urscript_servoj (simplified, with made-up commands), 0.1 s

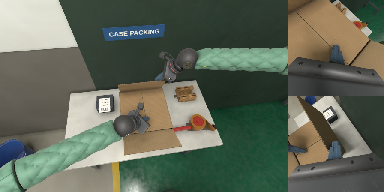R joints 117 33 -113 103 -69 45 -1, 808 26 387, 24 49 -84, 90 -43 0, 0. L joints 113 59 -117 133 -99 36 18, 637 124 289, 34 -58 -74, -87 -50 0, 0. Torso joints 626. Camera 344 235 1014, 51 -15 -85, -24 -97 3
right: servoj([2.0417, 0.5674, -1.9712, 1.7987, -1.2111, 0.7786, -0.0116])
right: rq_move(255)
left: servoj([1.9750, 1.0319, -2.0484, 2.3174, -1.7304, 0.6210, 0.3098])
left: rq_move(255)
set_torso([0.626])

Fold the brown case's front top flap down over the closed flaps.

right: servoj([2.0029, 0.6177, -1.9641, 1.8911, -1.2530, 0.7124, -0.0408])
left: servoj([1.9743, 1.0304, -2.0497, 2.3149, -1.7259, 0.6229, 0.3067])
